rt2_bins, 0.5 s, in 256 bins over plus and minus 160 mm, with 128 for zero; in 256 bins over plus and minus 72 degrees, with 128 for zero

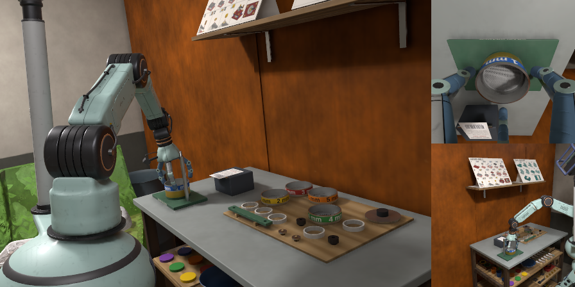R 401 504 77, 15 -1 -99, 51 86 6, 105, tips 0 -60 147, 52 30 147, -52 30 147. Base. Camera -178 -878 498, 48 86 -19, 85 -50 -12

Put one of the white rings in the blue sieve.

0 128 128 217 128 128 128 113 128 138 128 119 123 128 137 122 128 128 128 128
